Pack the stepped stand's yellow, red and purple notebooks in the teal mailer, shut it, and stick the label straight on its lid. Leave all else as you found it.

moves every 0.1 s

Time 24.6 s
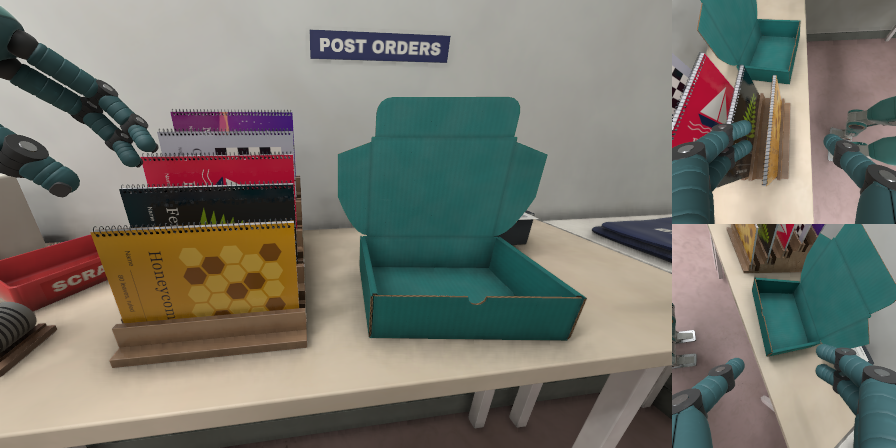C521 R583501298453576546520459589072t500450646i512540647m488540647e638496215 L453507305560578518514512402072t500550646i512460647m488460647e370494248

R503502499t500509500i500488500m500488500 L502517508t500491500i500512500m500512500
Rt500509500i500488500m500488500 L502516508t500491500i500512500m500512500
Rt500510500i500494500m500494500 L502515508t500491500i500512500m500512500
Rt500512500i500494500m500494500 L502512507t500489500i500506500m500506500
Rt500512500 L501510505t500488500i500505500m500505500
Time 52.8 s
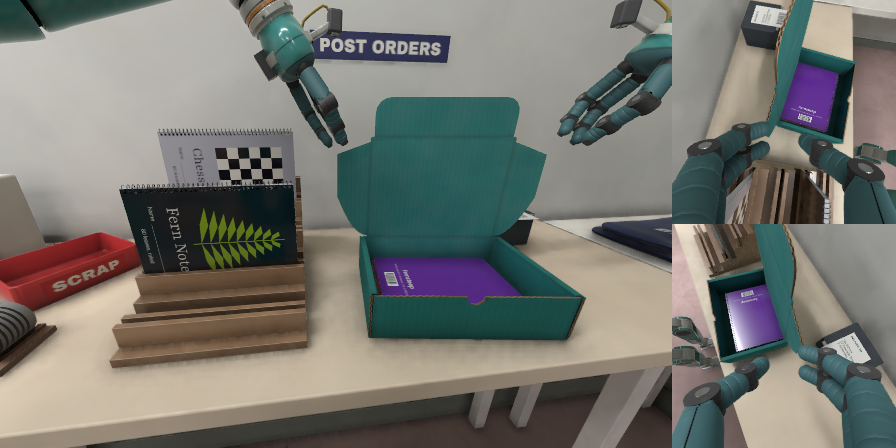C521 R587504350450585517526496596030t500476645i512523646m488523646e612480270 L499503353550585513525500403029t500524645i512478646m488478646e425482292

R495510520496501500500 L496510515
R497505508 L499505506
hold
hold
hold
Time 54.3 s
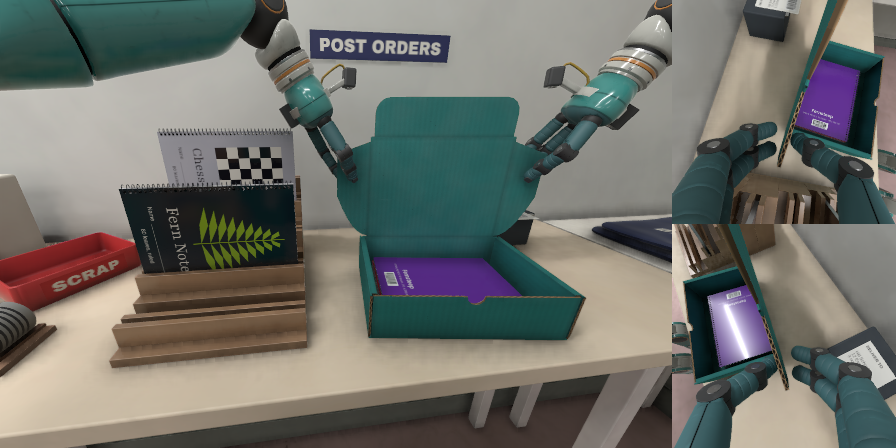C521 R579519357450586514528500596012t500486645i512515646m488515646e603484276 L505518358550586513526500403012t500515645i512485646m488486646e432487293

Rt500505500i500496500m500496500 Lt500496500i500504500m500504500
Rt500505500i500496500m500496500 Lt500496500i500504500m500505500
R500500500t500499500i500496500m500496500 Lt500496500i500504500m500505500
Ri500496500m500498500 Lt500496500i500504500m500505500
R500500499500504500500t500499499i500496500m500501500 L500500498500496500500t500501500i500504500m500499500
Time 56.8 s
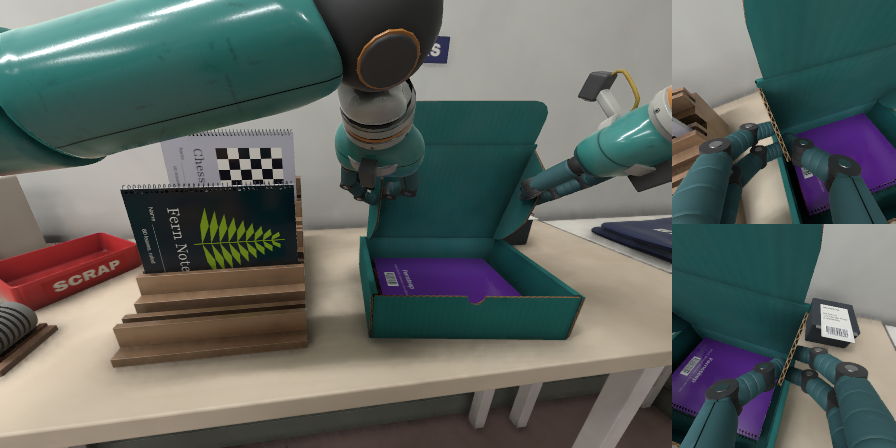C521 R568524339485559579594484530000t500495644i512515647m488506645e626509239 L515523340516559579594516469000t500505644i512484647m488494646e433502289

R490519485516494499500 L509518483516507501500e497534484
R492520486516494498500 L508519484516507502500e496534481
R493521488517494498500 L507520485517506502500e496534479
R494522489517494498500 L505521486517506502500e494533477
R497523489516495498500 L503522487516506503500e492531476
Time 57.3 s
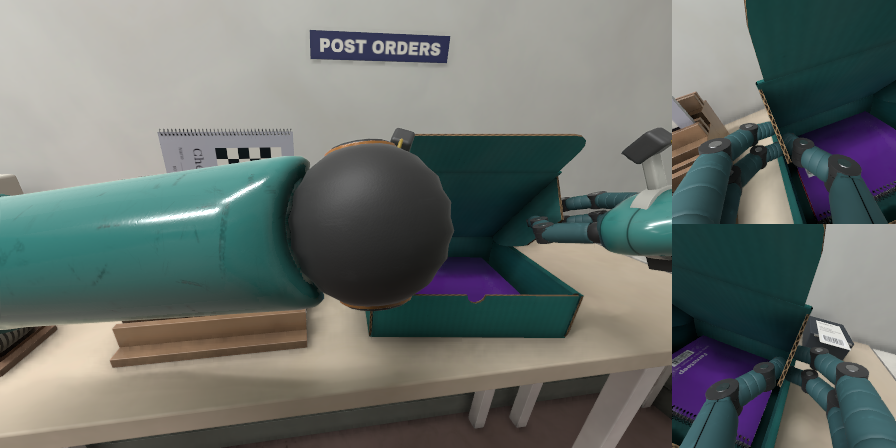C521 R568531332482533593593474527000t500495644i512516647m488506645e622525217 L515530333519533593592526472000t500505644i512484647m488494646e429520278

R500522490516495497500 L500521489516506503500e490527475
R503520492514495496500i500473489 L496519491515505504500e488523475
R504516495510496496500 L496514494510504504500i500525491e490516481
R503511498t500521487i500476491 L498509498504502503500
Ri500478491m500487493 Li500522491m500515492
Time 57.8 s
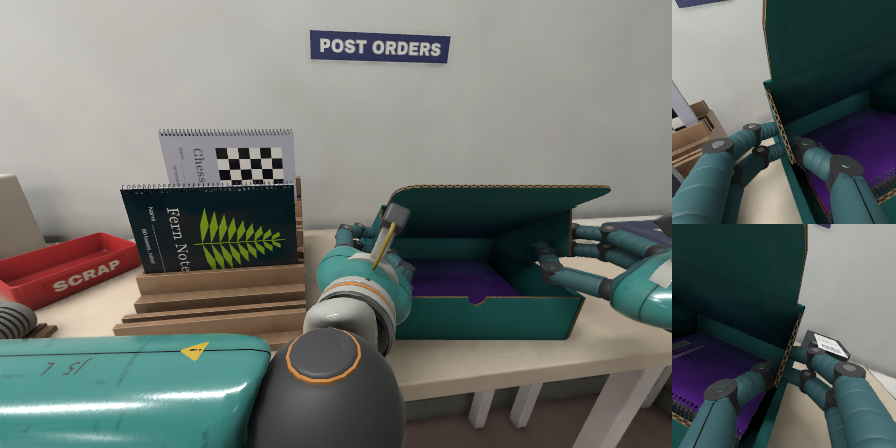C521 R570538328477509597590464524000t500493644i512512647m488504645e613536202 L513538329523509597590536475000t500507645i512488647m488496645e425531267

hold
L499504501499501502500
hold
hold
Rt500519489i500480493m500491495 L500503500t500487494i500511497m500507497
Rt500517491i500483494m500493496 Lt500499500i500501500m500501500
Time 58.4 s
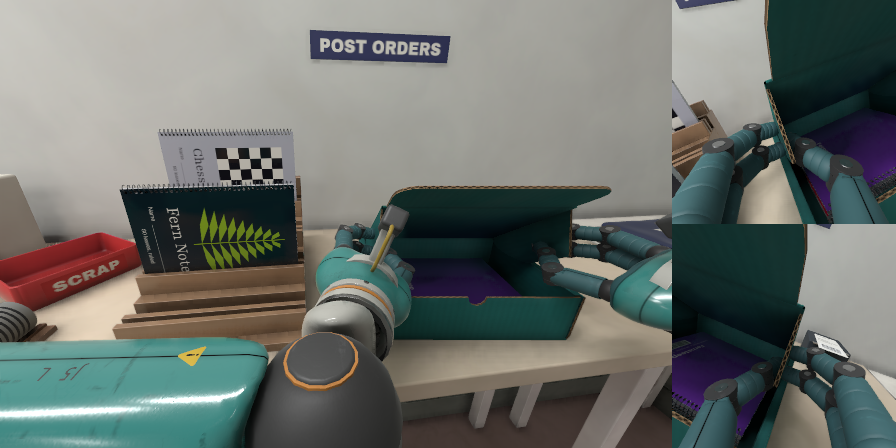C521 R570538328477509597590464524000t500493644i512512647m488504645e613536202 L513538329524509597590536475000t500508645i512488647m488496645e425531267

Rt500515492i500484495m500494497 L501502500t500501500i500499500m500499500
Rt500514492i500485495m500495497 L501501498t500502500i500497500m500497500
Rt500513493i500486496m500496498 L500501487t500503499i500497500m500497499
L498500475t500509500i500493500m500490500e497506493
Rt500512494i500487496m500497499 L494496471499502502500t500513500i500489499m500486501e491503494
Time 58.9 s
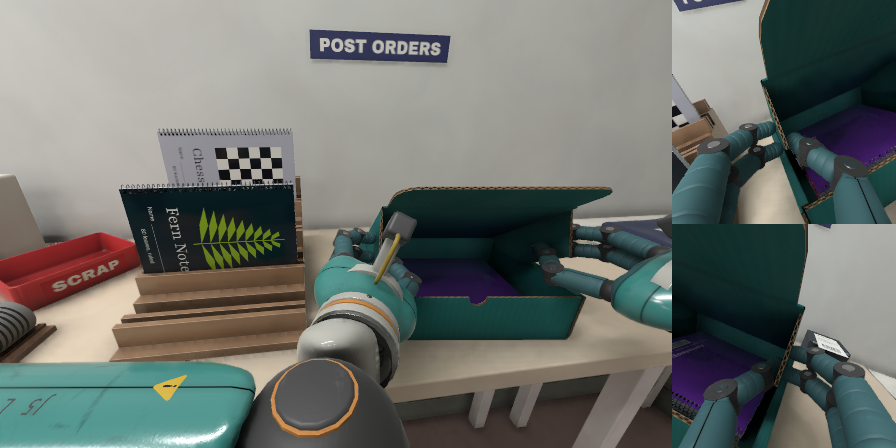C521 R570538327477509597590464525000t500492645i512513647m488505645e613536202 L513538322524510597589537474009t500513645i512483647m488491645e424532265

L489489474498504504500t500505500i500498499m500494501e483497497
L483478485496508507500t500508500i500493500m500490501e472484506
Ri500488496 L478469497493511510500t500511500i500491500m500487500e464469516
L480464505493512511500i500493500m500488500e465458522
L485462508493512511500e471451524
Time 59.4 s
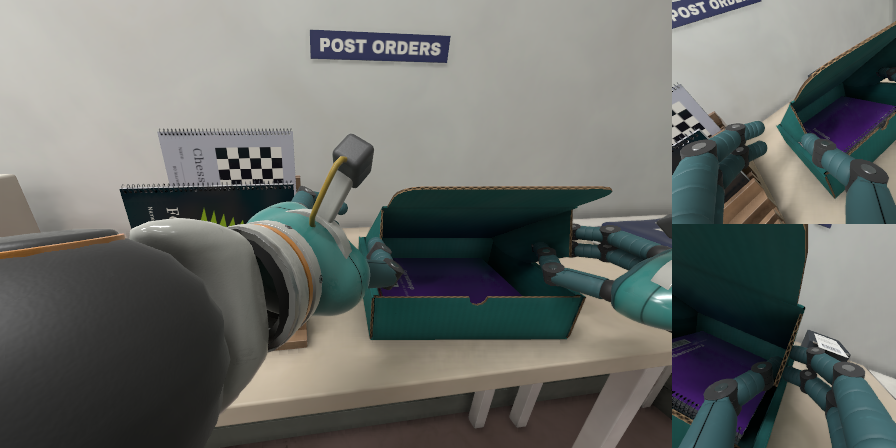C521 R570538327477509597590464525000t500492645i512513647m488505645e613536202 L504525316537523590577546457040t500529646i512471647m488473646e409521270

L493462511493511511500e480448525
L500464512492511511500e488446524
L509468511492511511500e499449524
Rm500498499 L518473510492511512500
L528481509492511512500
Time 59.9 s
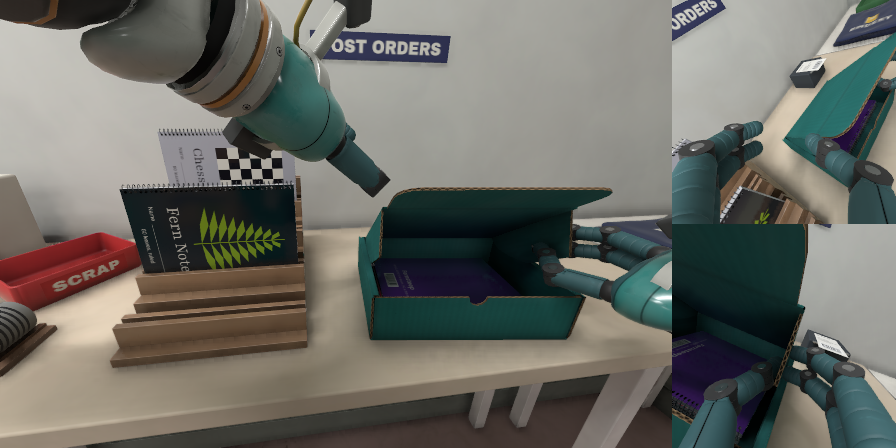C521 R570538327477509597590464525000t500492645i512513647m488505645e613536202 L506507321548543577555553436043t500531645i512470646m488470646e405493283

L536486507492511512500
L540493505492511512500e537471520
L543497504492511512500e540473517
L544501504492511512500e544478513
L545502503493511511500e546481510
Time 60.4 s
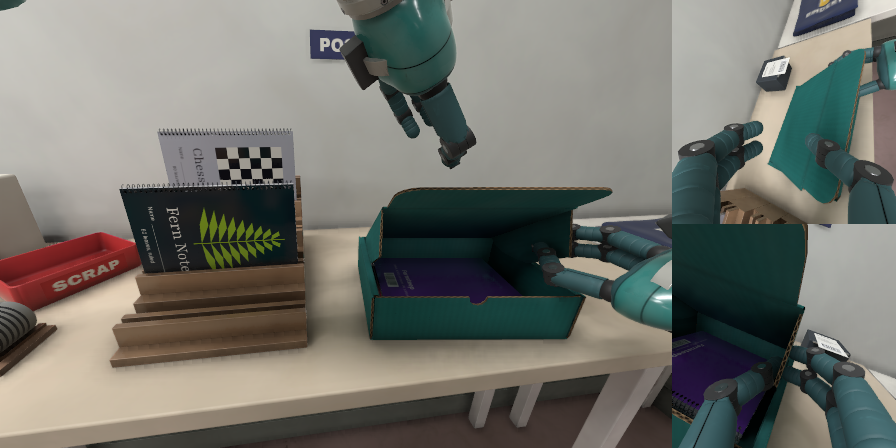C521 R570538327477509597590464525000t500492645i512513647m488505645e613536202 L529503323550565558527552419043t500531645i512470646m488470646e426478293

L545503503493511511500
L544504504493511512500
L540503504494509511500
L532503503495507508500
Rt500512493m500499499 L518502501497504504500
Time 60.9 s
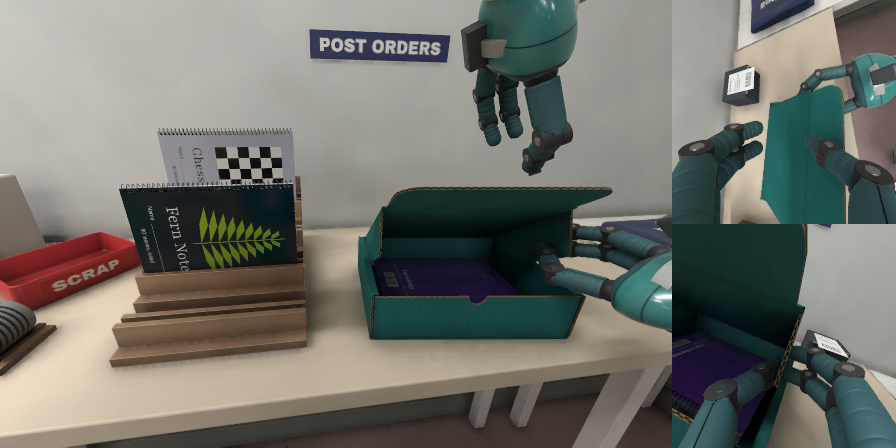C521 R570538327477509597590464525000t500492645i512513647m488505645e613536202 L550505325544579542503545411044t500531645i512470646m488470646e452470295

hold
hold
L499500501500500500500
hold
hold
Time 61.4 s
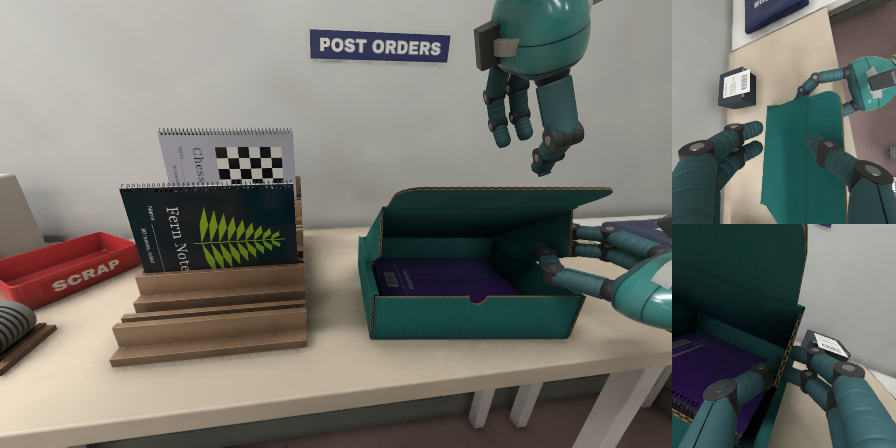C521 R570538327477509597590464525000t500492645i512513647m488505645e613536202 L552505325543581539500544410044t500531645i512470646m488470646e454470294

R502506501t500516491i500486496m500497499 L500506494501500500500
R502507501t500523485i500480492m500491496 L500512488
R502508500499501498500t500525483i500478491m500489495 L501515487
R502508500 L501516488500499500500
R502509500 L500517489e499506500
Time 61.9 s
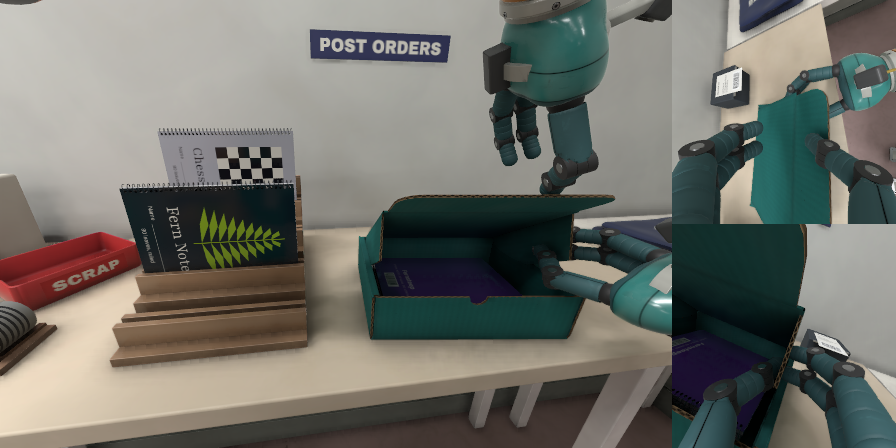C521 R570539327478509597590464524000t500493644i512512647m488504644e612537201 L553511320543581540501544410043t500530645i512470646m488470646e453473294

Rm500491496 L500518490501500500500
R501505501 L500519493
L500521497t500504501
L499523501501500500500t500506501
L499523505t500507502
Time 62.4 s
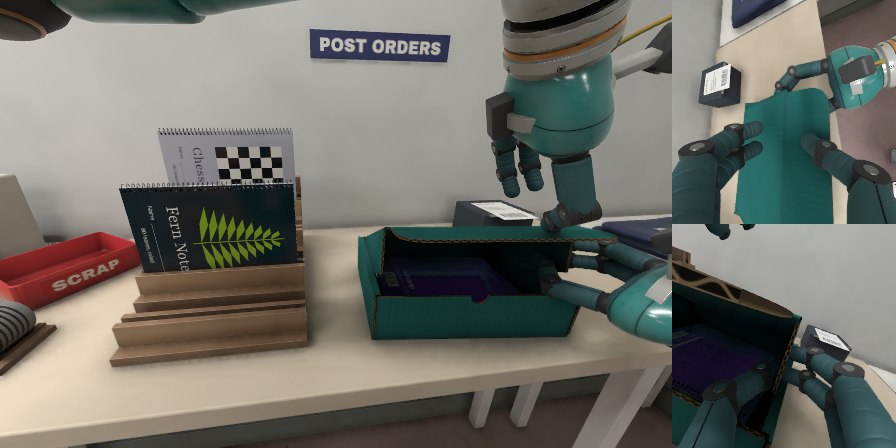C521 R570542327478510597590464524000t500492644i512511646m488503644e610538201 L553519316544580541501545411039t500527644i512470646m488470646e453478294

L499521509t500508502
L499518511500500501500t500501502i500504500m500504500
L499515510501500501500t500496500
L499511509504500501500t500488497i500509498m500509498
Rt500526482i500480492m500492496 L499508507508500500500t500480494i500515496m500515496
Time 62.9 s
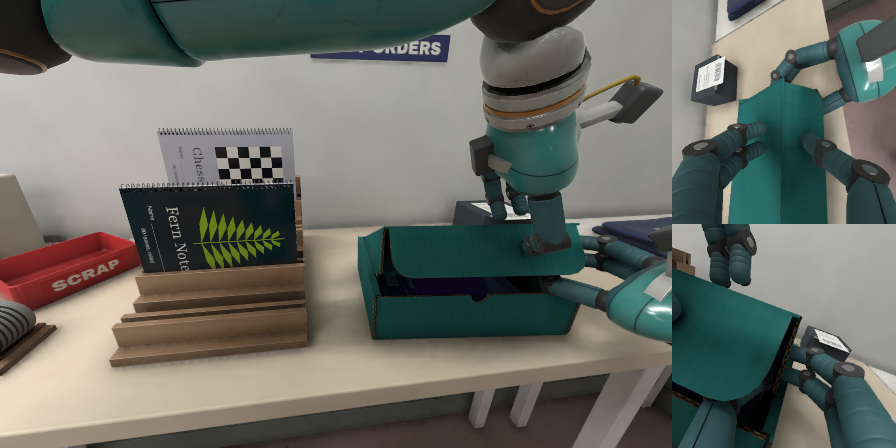C521 R570541328478509597590463524000t500492644i512512647m488504645e611537201 L553527320544579542500547412034t500526644i512475646m488475646e453482294

L499506506511499500500t500475491i500519494m500519494
L499505506512499500500t500484495i500511497m500513497e501501499
L499505505511499501500t500495498i500501500m500506499
L499505504507500501500t500502501i500496502m500501500
Lt500507502i500492502m500496501
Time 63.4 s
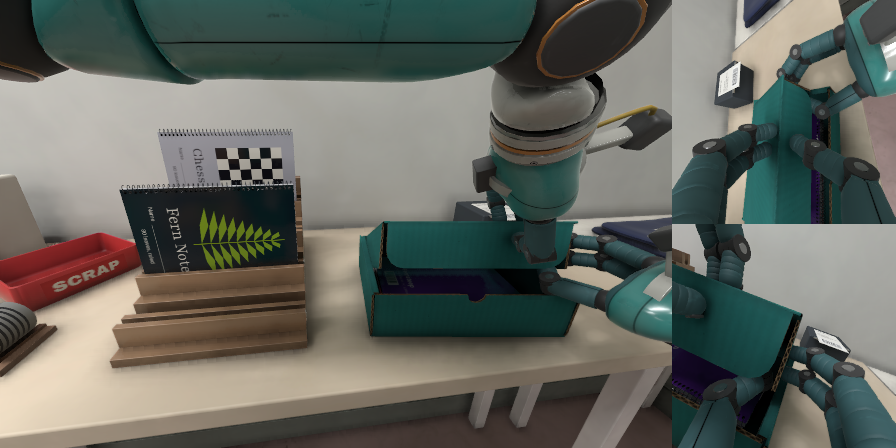C521 R570541328478509597590463523000t500492644i512512647m488504645e610538201 L553528321544571556500562421015t500515641i512485644m488481645e453483293

Lt500507503
Lt500505502i500495501m500497501
Lt500501501i500498501m500500501
Rm500493497
L499500504i500501500m500501500
Rt500520488i500484494m500495498 L499500504500499500500i500501499m500500499
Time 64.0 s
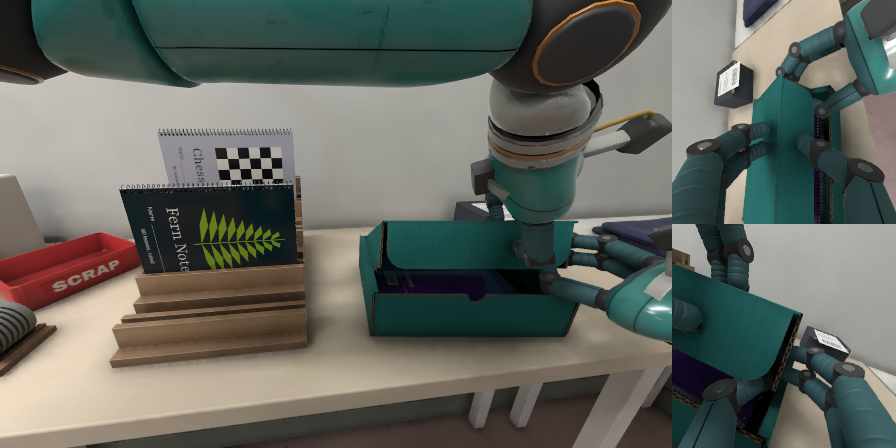C521 R570541328478509597590463523000t500492644i512512647m488504645e610538201 L553529322544571556500562421027t500521644i512478646m488477646e453483293

R500500498t500507496i500494498m500498499 L499499503495499500500t500502500i500499499m500498499
R499500498t500499500i500501500m500501500 L499499502489500500500t500503500i500496500m500496500
R498500498t500498500i500502500m500502500 L500498502487500500500t500505500i500495500m500495500
R498500496t500498500i500503500m500503500 L500498501486500500500t500508501i500494501m500494501
R500500485t500497500i500503500m500504500 L500497500485500500500t500509501i500494501
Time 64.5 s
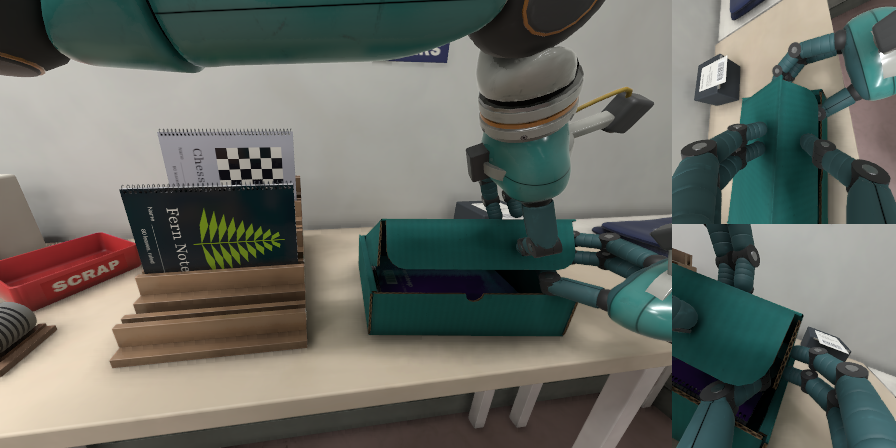C521 R570541327478510597590463524005t500489645i512516647m488506645e611537201 L553528321544580542500546411036t500527644i512474645m488472646e453482293

R502501475t500489500i500510499m500516500 L500498500485500500500t500509502
R507500470498500500500t500489500m500514501 L501497499486500500500t500507501
R512496473495499501500t500496500i500500499m500506501 L501498498488500500500
R522489486490499501500t500499501i500497500m500501501 L501499499493500500500
R529485502486499502500m500500501e553440518 Lt500498500i500501500m500503500
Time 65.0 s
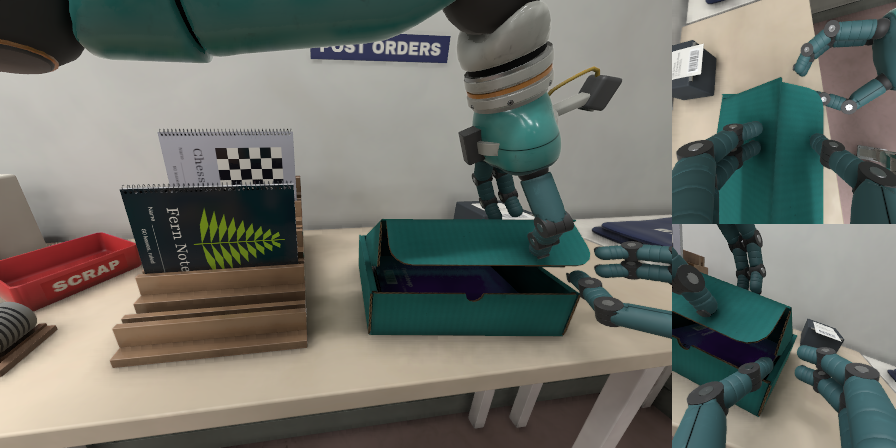C521 R574540314477515596590465527023t500480645i512522646m488519646e620527190 L553526321544587523501525403050t500536645i512470646m488468647e454482293

R527485518484499502500e551432538 Lt500493499i500504500m500505499
R521487529483499502500e539433549
R515490536482500502500
R510491540483500502500e513447557 Li500501500
R505494543483501503500e501468554
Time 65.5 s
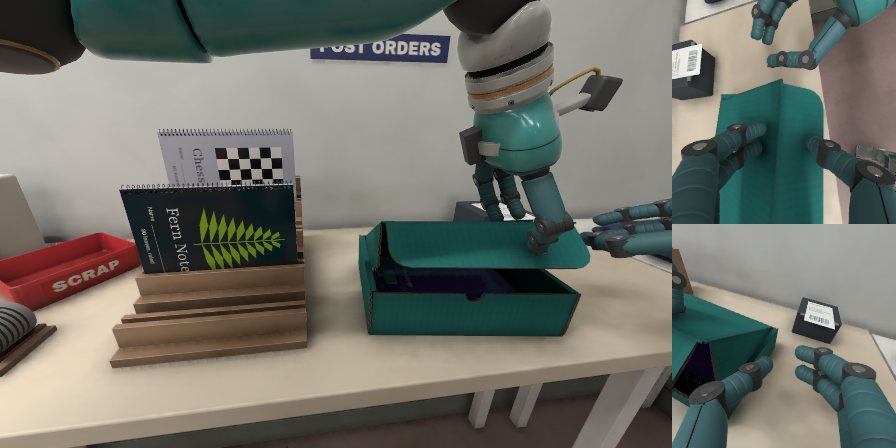C521 R586533330474545585590480538022t500480646i512519647m488519647e638493216 L553526320544587522500524403042t500531645i512474646m488470646e454482293

R499497544483501503500e492486553
R489500543483500503500e485497554 Lt500499500i500499500m500502500
R481504541483500503500 Lt500501500i500498500m500501500
R474506539483500503500 Lt500502500i500497500
R470509538483501503500 Lm500500501
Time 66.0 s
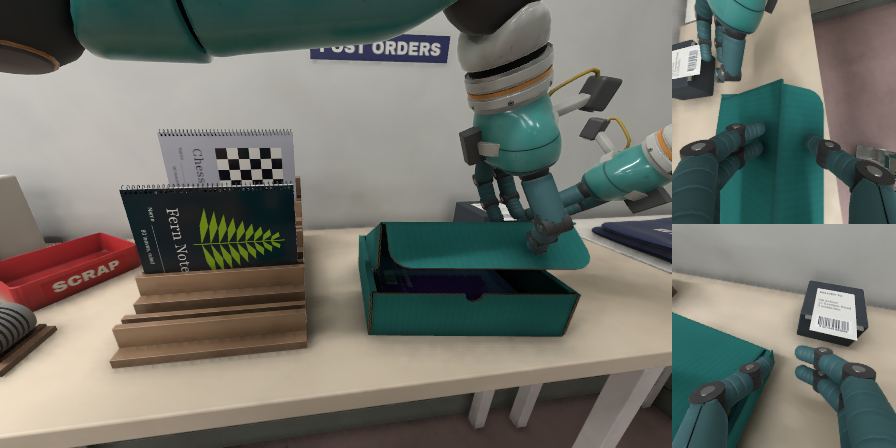C521 R579535352472569567591497541022t500480646i512519647m488519647e629492246 L553527320544587522501524403043t500531645i512472646m488470646e454482293

R468512536483501503500
R467514533484501503500 Lt500502500m500499500
R471514527487501502500 Lt500502501
R477511521489501502500
R488506512494501501500 Lt500498500i500501500m500502500
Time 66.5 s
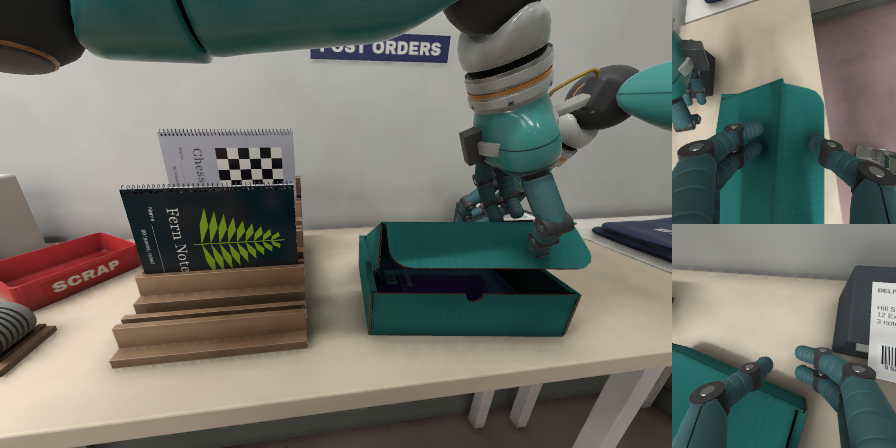C521 R563542368469583545591513539022t500480646i512519647m488519647e606495271 L553527320544587522501524403047t500534645i512471646m488469646e454482293

Lt500495500i500502500m500503500
Lt500495499
Lt500497500
Lt500499500
Lt500501500i500499500m500501500
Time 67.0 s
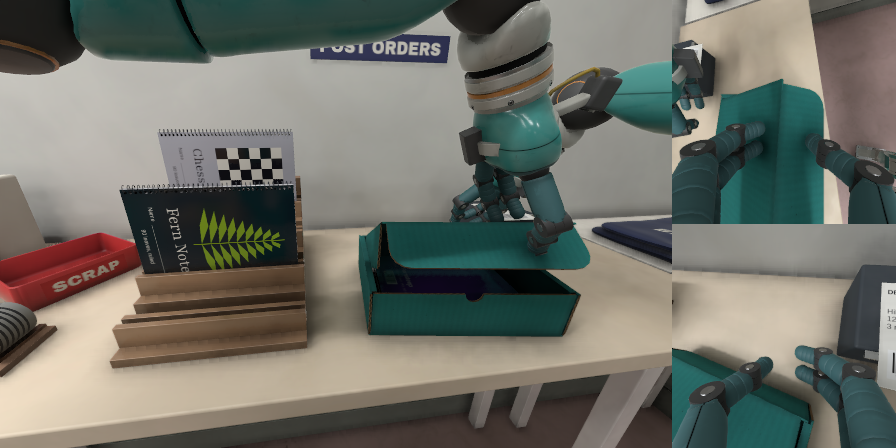C521 R562543369469584545591514538022t500480646i512519647m488519647e605495272 L553527320544587522501524403043t500531645i512472646m488470647e454482293

R501505498
R502513493 Lt500501500
R502519490 Lt500501500
R503520490 Li500499500
R502515492 L500502501503500500500m500499500
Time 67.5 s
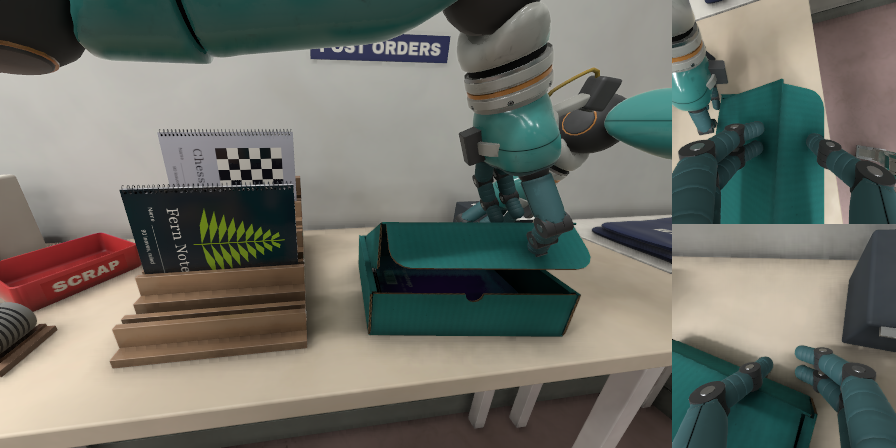C521 R563550365469584545591514538022t500480646i512519647m488519647e607499269 L553527320544587522501524403044t500532645i512471646m488470647e454482293

R501507496 L500505502510501500500e496498501
L499507503516501500500t500496500i500503500m500499500
L499508503518500500500m500501500
L499507504517500500500i500504500m500501500
L500505505514500500500t500501500i500504500m500501500
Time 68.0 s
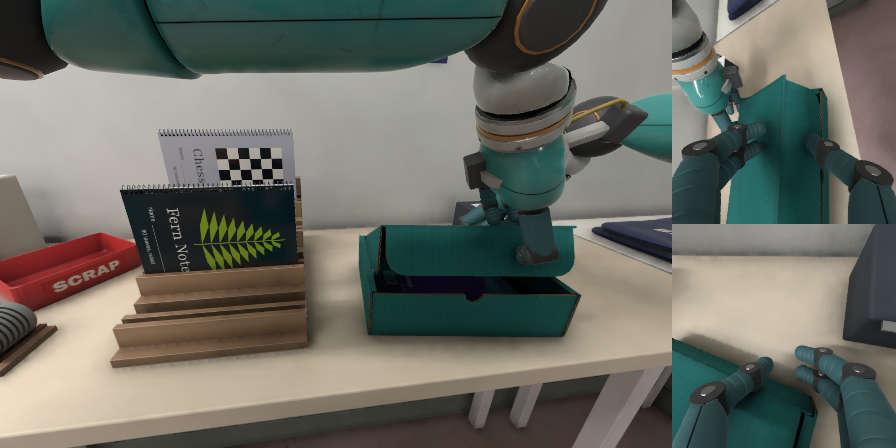C521 R563551364469584545592514538022t500480646i512519647m488519647e607499268 L553530322544578544499549413041t500530645i512474646m488470647e453483293

L500504505513500500500m500499500
Rt500499500 L500504505513500500500t500494499m500504499
L499506504513499500500
L499511501514499500500e503508498
L499511499511499500500
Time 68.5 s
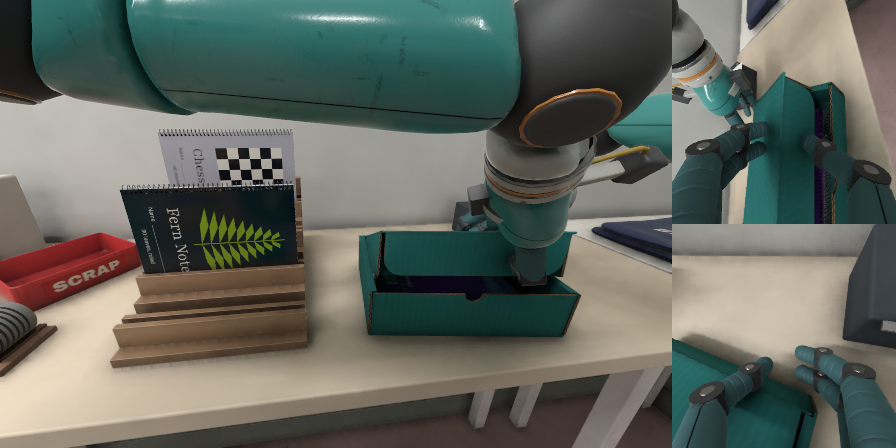C521 R563551364469584545592514538022t500480645i512519647m488519647e607499268 L553532322544566561500568427034t500527644i512477646m488474646e453486293

L499507501
hold
Rt500499500
hold
L499504502503500501500
L499510501507500501500
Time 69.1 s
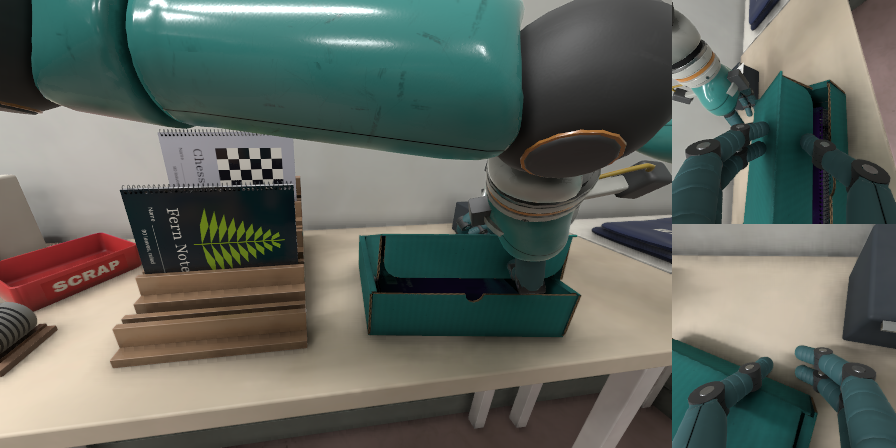C521 R563551364469584545592514538022t500480645i512519647m488519647e607499268 L553534322544562564499572431033t500525644i512477646m488474646e453488292

L499514499509499500500
L499514499508499500500
L500510499502500500500
L499505499492500500500
L499501499486499500500t500502500i500498500m500499500
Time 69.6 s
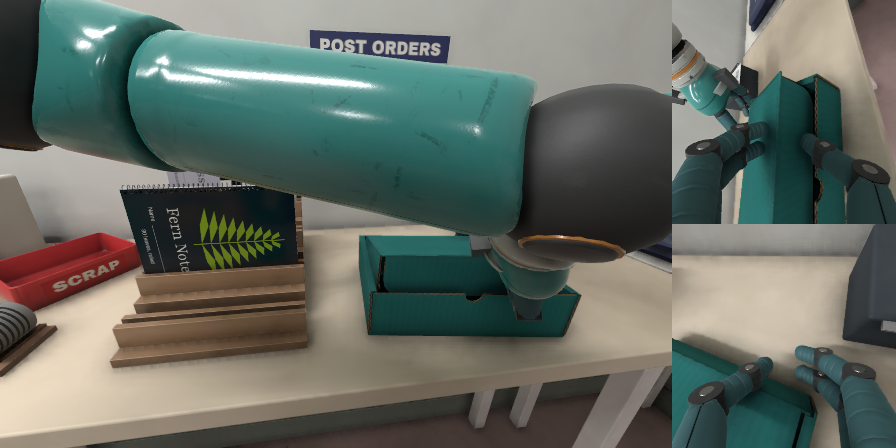C521 R563551364469584545592514538022t500480645i512519647m488519647e607499268 L553539320545558569499577436034t500526644i512477646m488473646e454492291

L499500498484499501500t500503500i500497500m500498500e498490504
L499500498483500501500t500504500i500496500m500498500
L500501497482500501500t500506500i500493500m500496500
L500501497482500500500t500505501i500493500m500496500
L500501496484500500500t500504501m500497500
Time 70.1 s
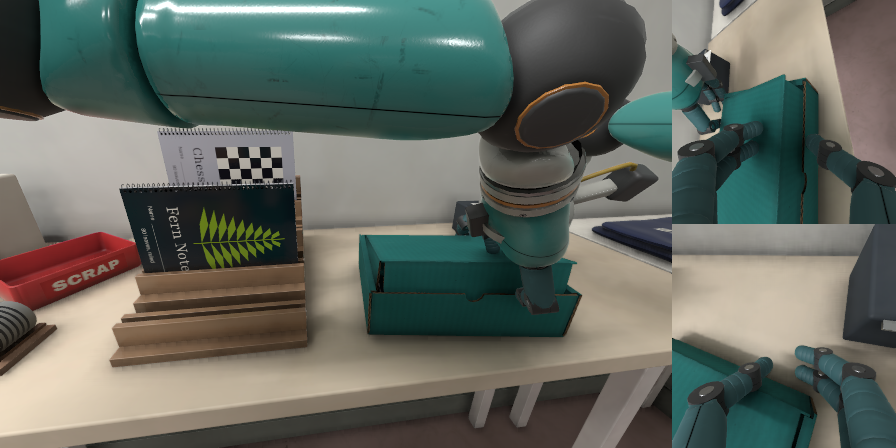C521 R563551364469584545592514538023t500480645i512519647m488519647e608499268 L553539318544576548499554416046t500531644i512470646m488466646e453488292

Rt500499501 L500506497488500500500m500498501
L500514497495500500500e501505498
R499496502 L500520497500500500500m500501501e501509497
R498484507500501500500 L501521498502500500500t500501500e501511497
R503479508502504503500t500501500 L500517498m500503500
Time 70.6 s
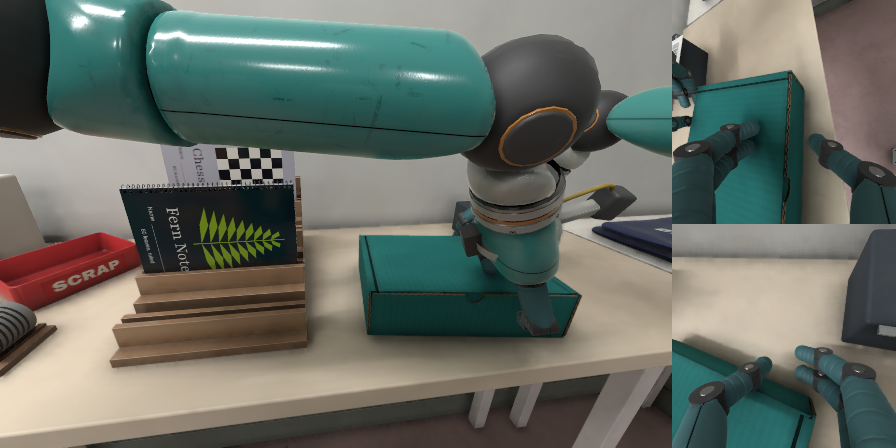C521 R563548365469584545592514537024t500479646i512519647m488519647e607498269 L552547316544581539499544410053t500534645i512467646m488462647e453492291

R514484503504509507500e514495490 L500508499m500504500
R523493499505512509500 L499499501498500500500m500507500
R526496498506512510500 L500486503494500500500m500509500
R525497497506512510500 L498474506492500500500m500509499
R525495497506513510500 L495469508493501499500m500504499
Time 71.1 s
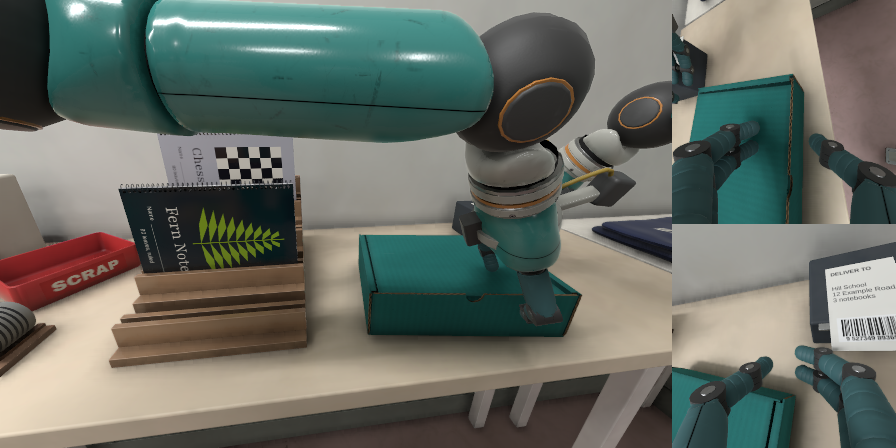C521 R574542366467574559594527520023t500480646i512519647m488519647e616498260 L552542316544583535499539408051t500535645i512467646m488467647e452489292

R524496497505513510500 L488475511494503497500t500492500i500508500m500507500
R523497497505512510500 L480483516495505494500t500488500i500511500m500511500
R523497497506512510500 L475488520497507493500t500488500i500511500m500511500e464498502
R523496497506512511500 L473489520497508492500t500498500i500501500m500501500e464499500
R523495498506512511500 L473489520497508492500t500490497i500508498m500508498e466501498
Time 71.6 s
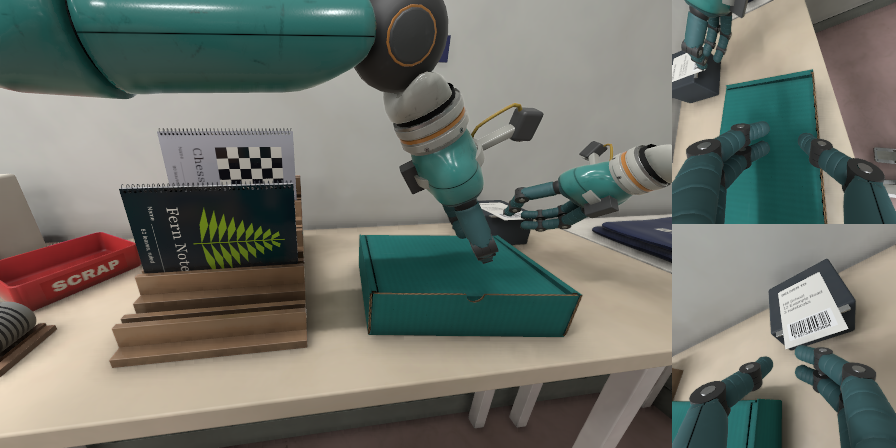C521 R587540365469561573590544501023t500480646i512519647m488519647e623502249 L542532325556580523493532405029t500523645i512477646m488477646e437486293

R523496498506513510500 L473490520498507492500t500496500i500504500m500504500
R522496497506513510500 L473490520498507492500
R521494498506512510500 L473490521497507492500t500499500i500501500m500501500
R521495498506511510500 L475490520497507493500t500488496i500509497m500509497
R519496498505511510500e502508488 L476491518498507493500t500498500i500501500m500501500
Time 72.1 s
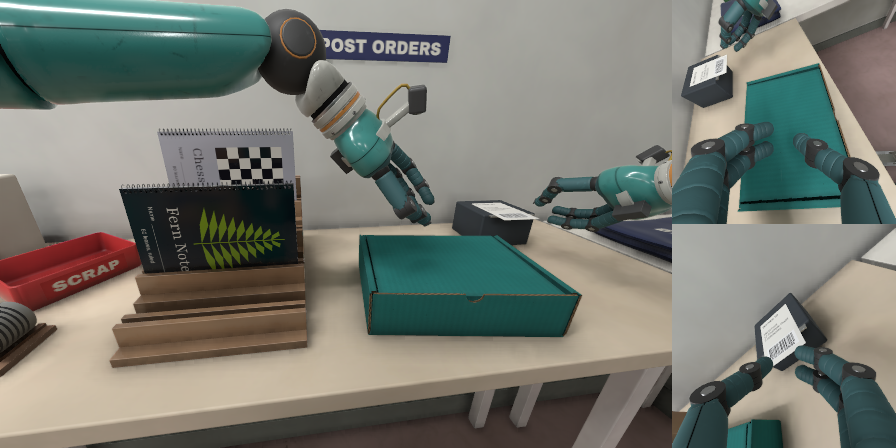C521 R599536364477546586578561487023t500480646i512519647m488519647e626506240 L527525336569571511485529405016t500516644i512483645m488483645e423489291

R514497499504508507500 L482494513499506495500t500495498i500505499m500505499
R507499500502504503500 L492498506t500507503i500496502m500496502
R502501500
L501500500500500500500
L500500500
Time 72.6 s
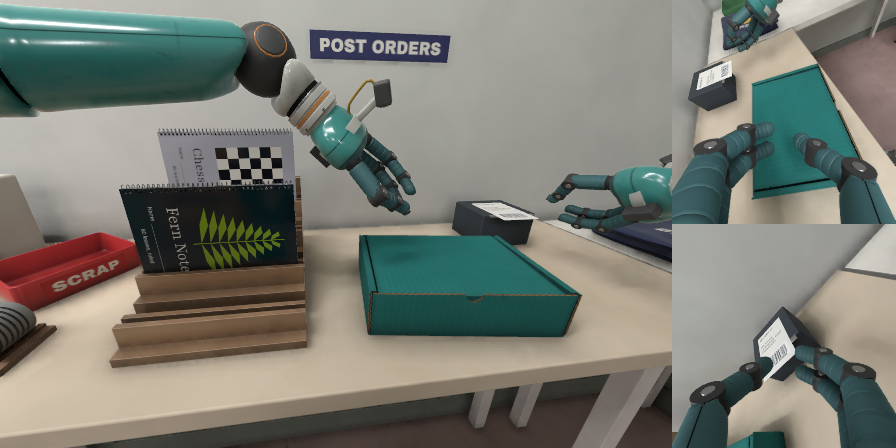C521 R603535364481542589572567484023t500480646i512519647m488519647e626508238 L523523339573568507481529406020t500519646i512482646m488482646e421490290

Lt500501500
hold
R500502501
R499512507
R497521514t500505500i500496500m500495500
R497519518i500495500
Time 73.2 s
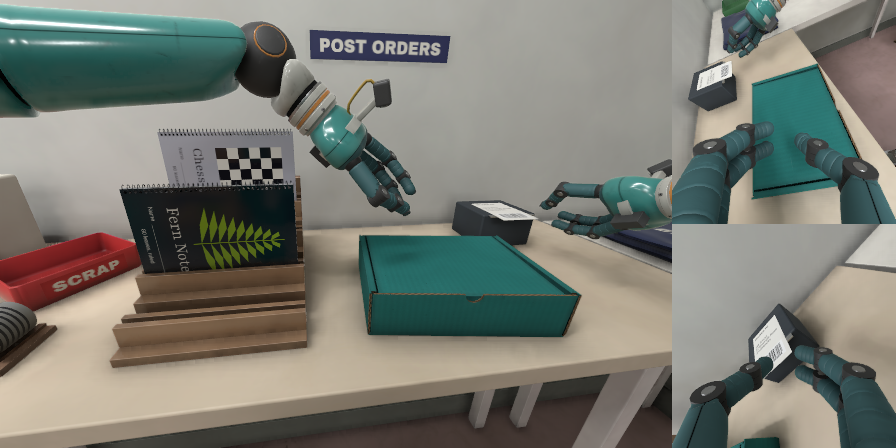C521 R602540367481542589572567484021t500481646i512519647m488518647e624510241 L522523339573568507481529406021t500520646i512481646m488482646e421490290

R497511520t500502499i500499500m500499500
R498507521t500506498i500496499m500496499
R498505519t500501500i500498500m500499500
R499502511
hold
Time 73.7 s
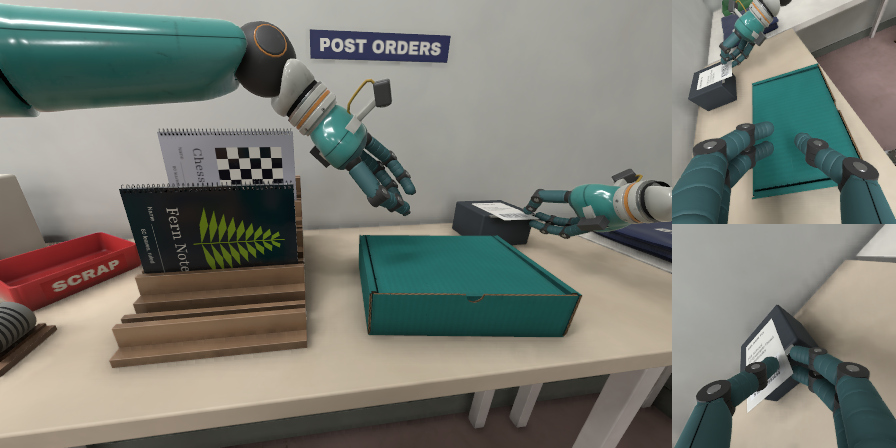C521 R601544376481542589573567484012t500486645i512514646m488514647e618510250 L522523339573568507481529406021t500520646i512481646m488482646e421490290

R500500500
Rt500505500i500496500m500496500
Ri500495500m500495500
Rt500506500i500499500m500495500
Rt500506500i500501500m500494500
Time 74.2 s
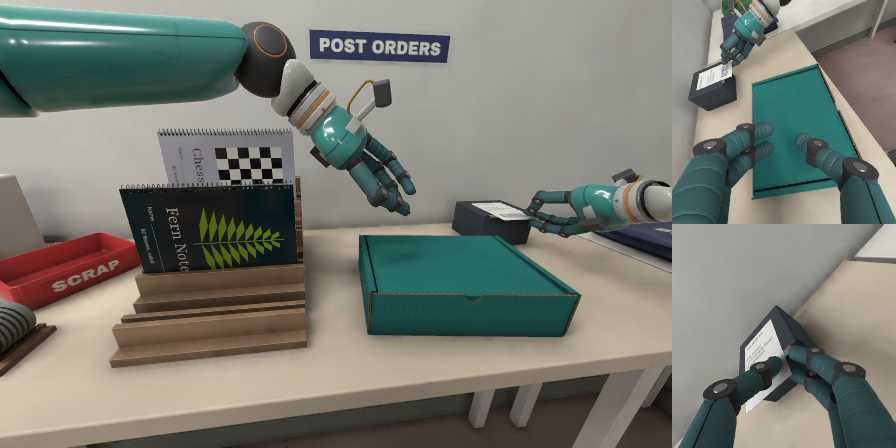C521 R601544376481542589573567484004t500490646i512513647m488510647e618510250 L522523339573568507481529406021t500520646i512481646m488482646e421490290

Rm500494500
Rt500501499i500498499m500499499
Rt500504497i500494498m500498498
Rt500505497i500493498m500498498
Rt500504498
R499499500
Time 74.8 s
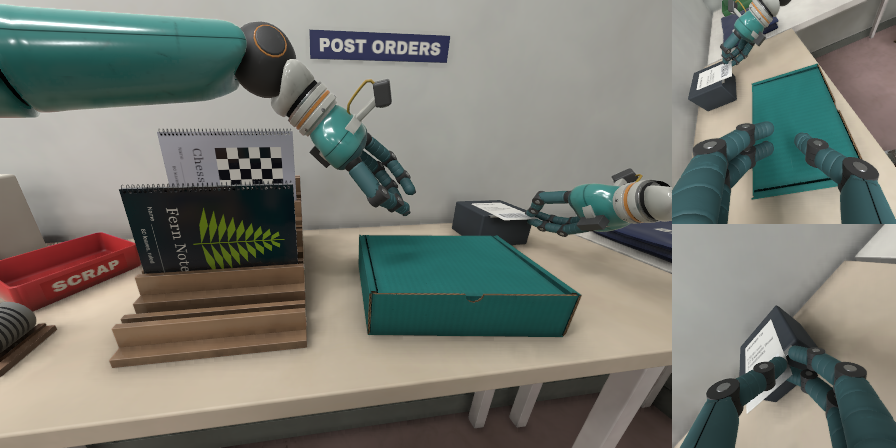C521 R601544376481542589573567483000t500494644i512513647m488506646e618510250 L522523339573568507481529406021t500520646i512481646m488482646e421490290

R499491501
R499480501
R499471503t500503499m500497499e507485502
R499466503t500503499i500498499m500496499
R494461499t500504499i500497499
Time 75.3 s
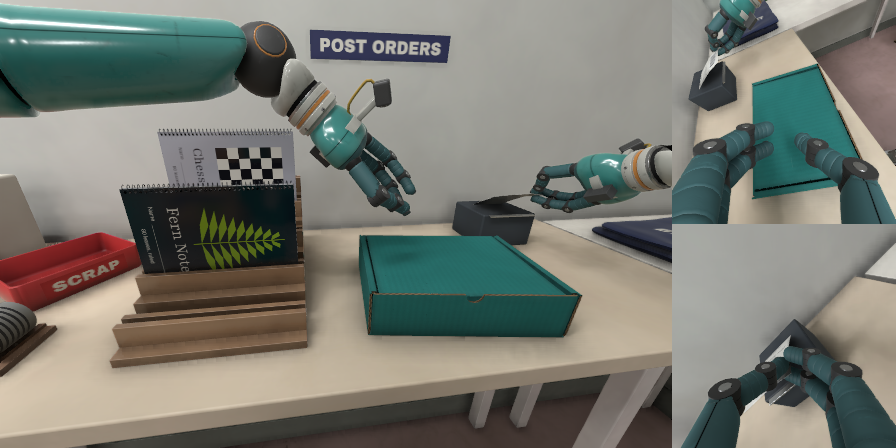C521 R601530377481542589573567484000t500497644i512508645m488506646e620505251 L522523339573568507481529406021t500520646i512481646m488482646e421490290

R487461493t500502499i500499500m500497499
R476476481500501500500t500502499i500499500
R467493470500502500500e499524482
R464501465500503500500t500503499i500498500m500496499e488543480
R466501464500503500500t500504498i500497499m500495498e479549481
